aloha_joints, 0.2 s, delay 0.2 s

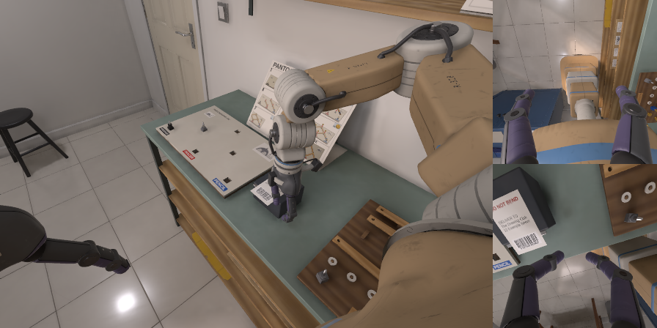R joints 105 59 -117 121 -74 -1 -9, 313 -367 139, 0 0 -100, -93 36 0, 34, tips 0 -25 146, 0 25 147. L joints 128 2 -88 105 -82 37 -74, 280 48 352, 0 0 -100, 0 -100 0, 126, tips 0 75 146, 0 -74 147. Torso joints 579. Base. Head -40 42. Camera 80 -56 635, 57 -48 -67, -64 -77 0
[2.231, 0.031, -1.542, 1.829, -1.427, 0.641, -1.286, 1.00, 0.000, 0.075, 0.146, 0.000, -0.074, 0.147, 1.828, 1.028, -2.039, 2.104, -1.286, -0.019, -0.155, 0.27, 0.000, -0.025, 0.146, 0.000, 0.025, 0.147, 0.579, 0.000, 0.000, 0.000, -0.700, 0.735]

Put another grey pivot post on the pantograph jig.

[2.230, 0.031, -1.548, 1.821, -1.427, 0.641, -1.295, 1.00, 0.000, 0.075, 0.146, 0.000, -0.074, 0.147, 1.826, 1.023, -2.039, 2.094, -1.285, -0.017, -0.159, 0.27, 0.000, -0.026, 0.146, 0.000, 0.025, 0.147, 0.579, -0.096, 0.000, 0.000, -0.698, 0.735]
